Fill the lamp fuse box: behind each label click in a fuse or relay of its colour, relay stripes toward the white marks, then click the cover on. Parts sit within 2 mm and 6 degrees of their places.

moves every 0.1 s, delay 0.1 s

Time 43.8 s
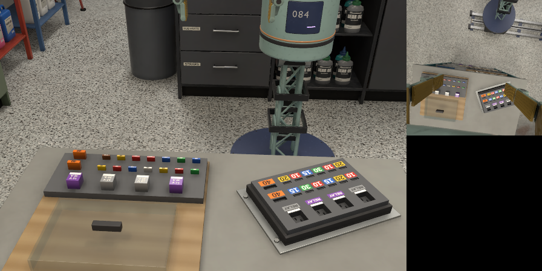C533 R513580488500600500600500495176e548420572

hold
B500495500
B500483500
B500469501
B500462501
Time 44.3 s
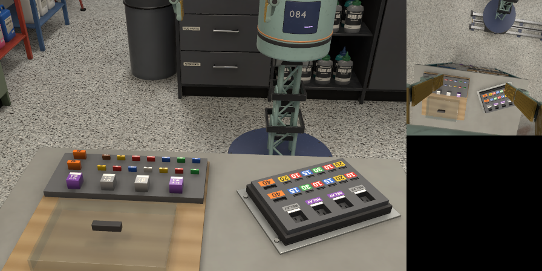C533 R509580488499600500600501495176e546420572

B500466500
B500479500
hold
hold
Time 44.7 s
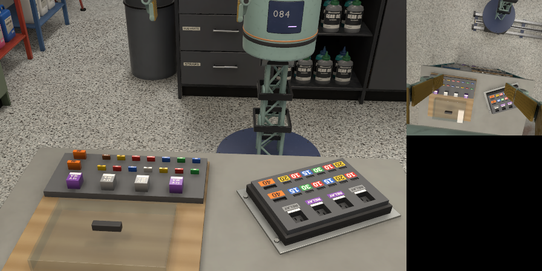C533 R496580489501600500600499495176e532421573

hold
hold
hold
hold
R496506493500496500500
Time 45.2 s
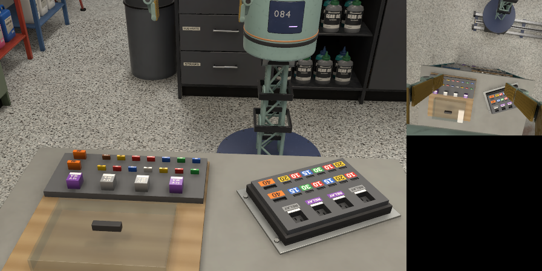C533 R497580489500600500600500495176e532420573

R491513484500492500460
R486523475500485500460
R483529469500479500460
R482533467499473500500
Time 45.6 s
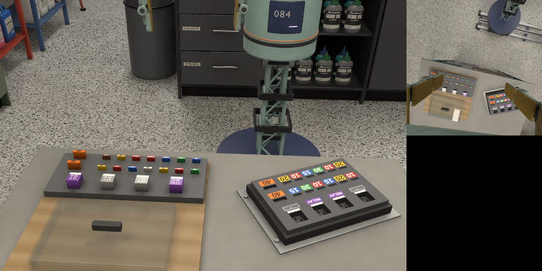C533 R493587481500600501599499512173e527431563

R482536468498469501460
R483536471498465501460
R484537471498463501460
R485540473498463501460
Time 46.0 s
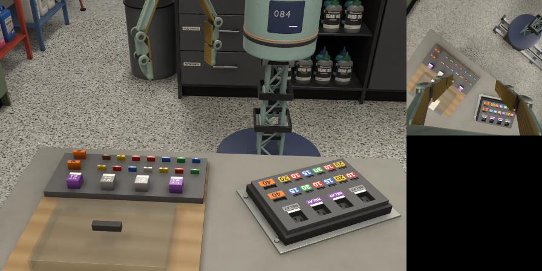C533 R486600469501600502586498551124e522444553

R486541476497463501460
R487542478497464501460
R489544480497466501460
R491545484498471501460
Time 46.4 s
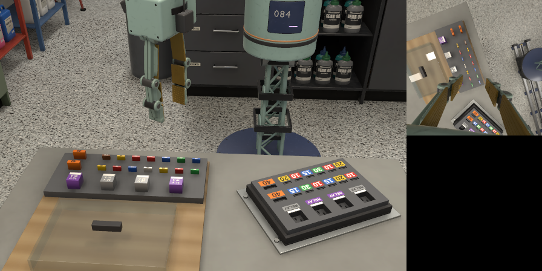C533 R480618458501600502545498589067e517461542

R493544489498476501464
R495539493498483501500
R497531496497489501500
R499521498498495501500
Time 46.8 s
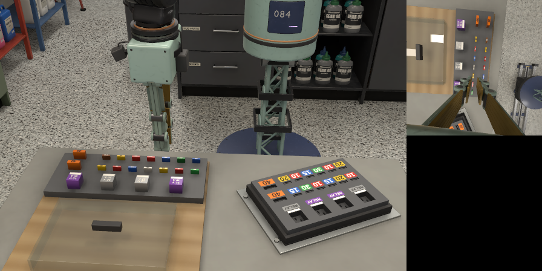C533 R477638452500600502508498600016e513479534

R500513500
R500505500499500500500
hold
hold
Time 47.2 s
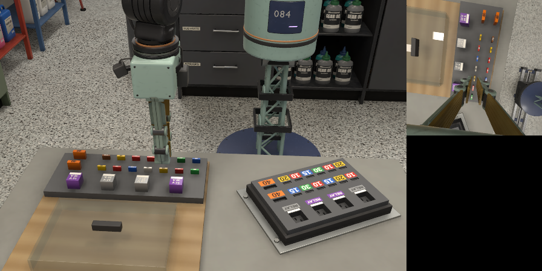C533 R477643452500600501505499600016e513481533

hold
hold
hold
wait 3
R500508500
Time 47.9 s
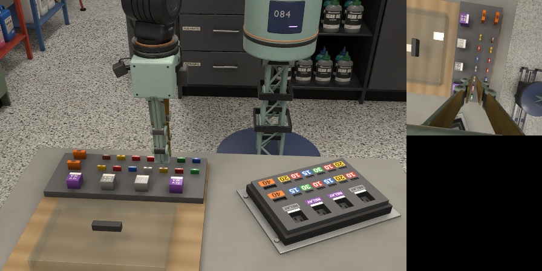C533 R477643452500600500506500600016e513481534

R499515500
R499518500
R500515501
R500510501
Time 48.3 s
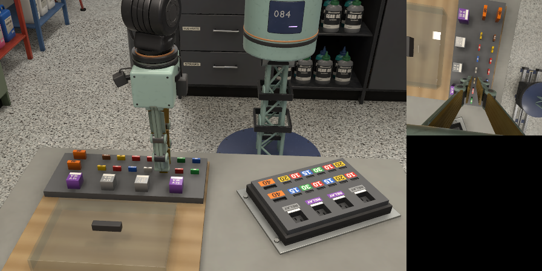C533 R477648452500600501506499600016e512484532

R500508500
hold
hold
R500500500500500500484
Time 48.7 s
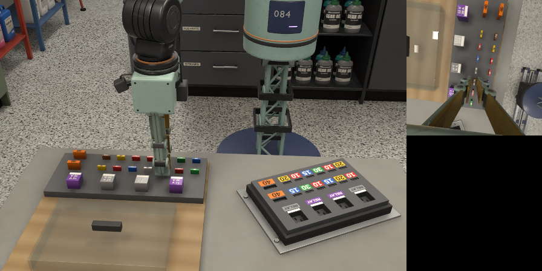C533 R477651452500600500506500600016e512487531

hold
hold
hold
hold
hold
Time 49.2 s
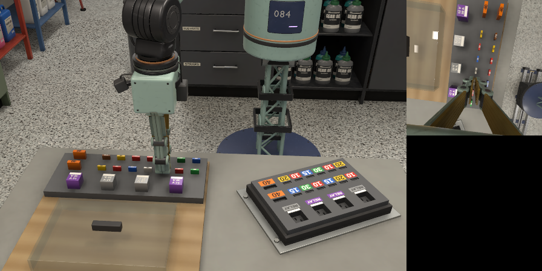C533 R477651452500600501506499600004e512487531

hold
hold
R500490500
R503480500
R515474500
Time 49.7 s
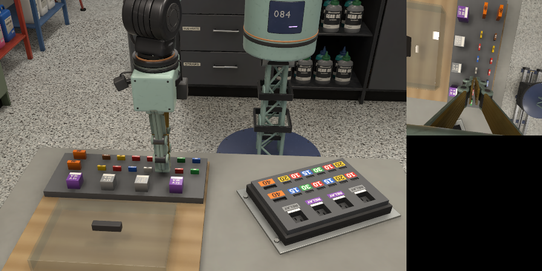C533 R477647452500600500506500600003e512483532

R529476500500499500500
R541481500501497501500
R548484499501495500500
R551489499501494499500
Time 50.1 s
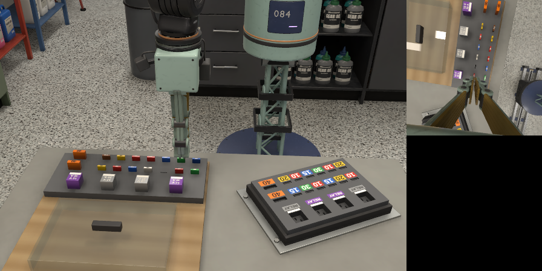C533 R493638452499600499502501600003e523472533

R551491500501494499500
R551492500501493499500
R551494500501493499500
R551495500501492499500
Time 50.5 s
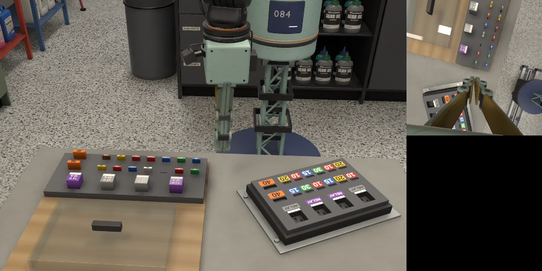C533 R513635453499600499493500600003e534467533

R551495500501491499500
R552496500501491499500
R552498500500492498500
R551498500500492498500
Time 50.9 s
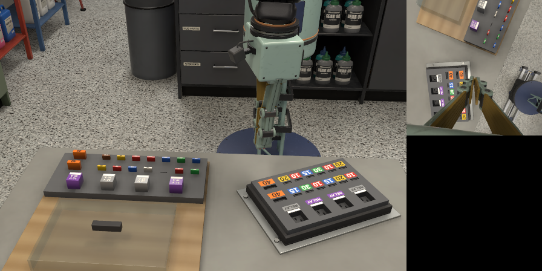C533 R538633453499600500479500598003e551462532

R551498500500492499500
R552500499500493499500
R552503500501494499500
R550505500501494499500
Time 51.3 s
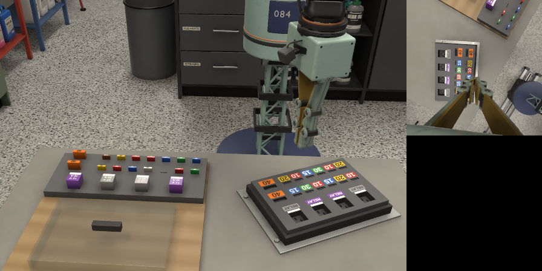C533 R558633453499600500469500595003e562460532

R547507500500495499500
R539509500500497499500
R530511500500498498500
R517512499500499498500
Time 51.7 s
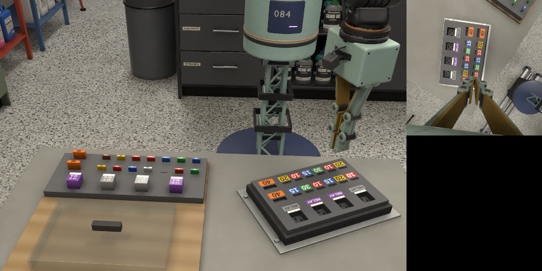C533 R576636453498600500463499593003e575462530

R506511500
hold
hold
hold
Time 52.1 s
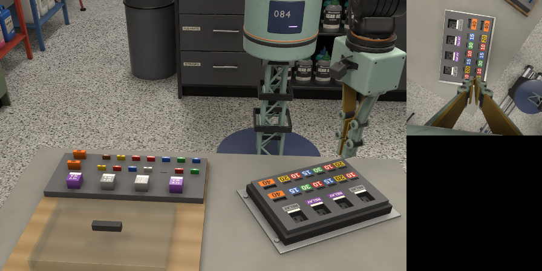C533 R579640453500600500463500593003e577465528

hold
R500501500
hold
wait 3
R500506500
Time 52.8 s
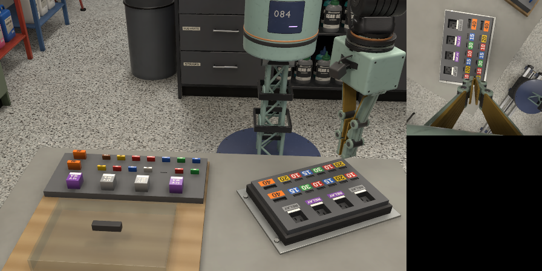C533 R579640453500600500463500593003e577465528

R500511500
R499513499
R499509500
hold
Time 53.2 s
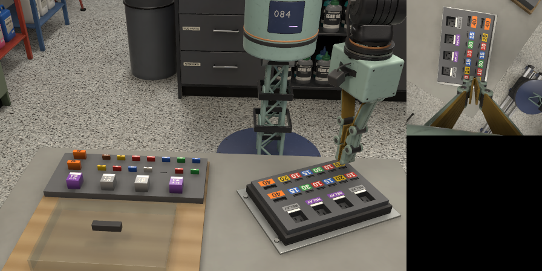C533 R579645453500600501463500593003e577468527

hold
R500500500
hold
hold
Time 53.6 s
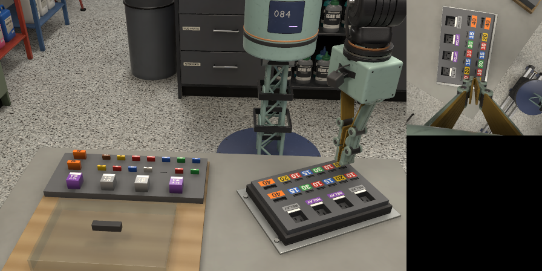C533 R579645453500600500463500593003e577468527

hold
R501503500
R501506500
R500507500
R500507500
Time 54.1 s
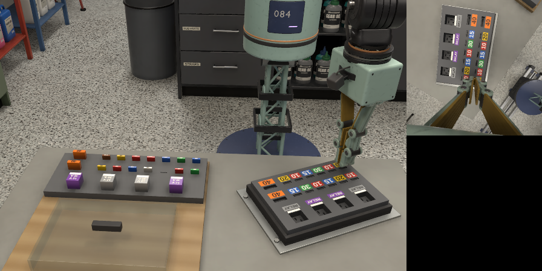C533 R579646453500600500463500593003e577469526

R500507500
R500509500
R500513500
R500514500
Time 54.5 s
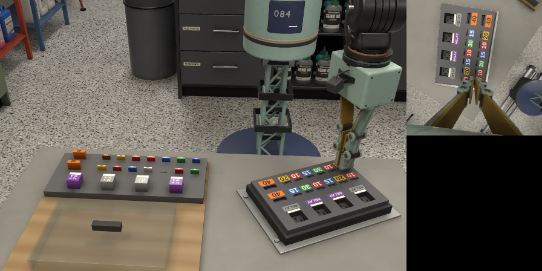C533 R579648453500600500463500593003e577471525

R500512500
hold
R500506500
R500500500
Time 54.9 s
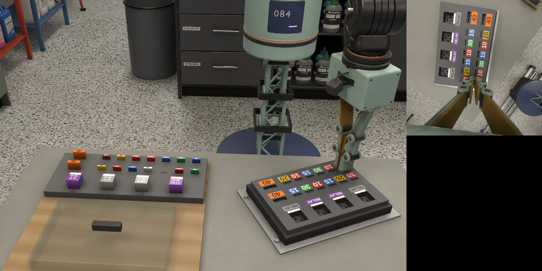C533 R579649453500600500463500593003e577471525

R500498500
hold
hold
R500498500500500500510
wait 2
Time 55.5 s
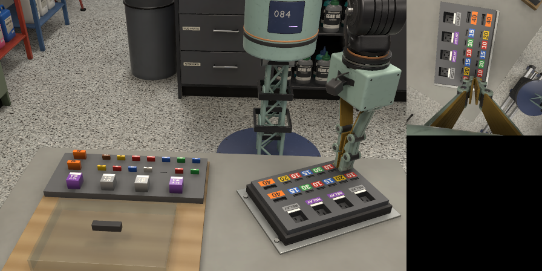C533 R579649453500600500463500593006e577471525

hold
hold
hold
R500496500
R500489500
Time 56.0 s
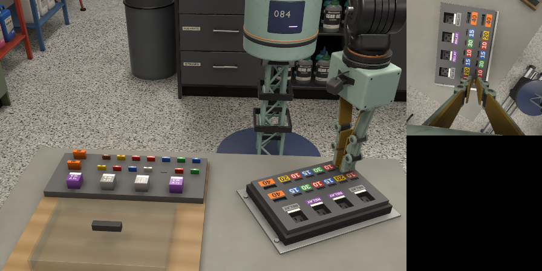C533 R579648453500600500463500593016e577470526

R491483501
R475481503500501500500
R460484504500502500500
R451488504500503500500
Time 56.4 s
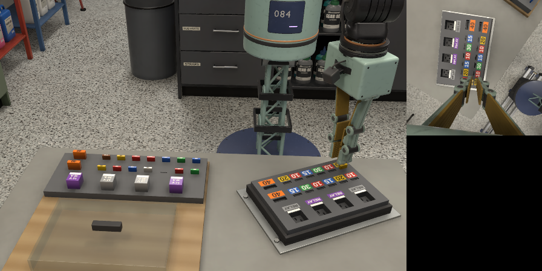C533 R575642454500600500463500593016e574466528

R447492505501504500500
R446495506501505500500
R447496506500506500500
R447497505500506501500
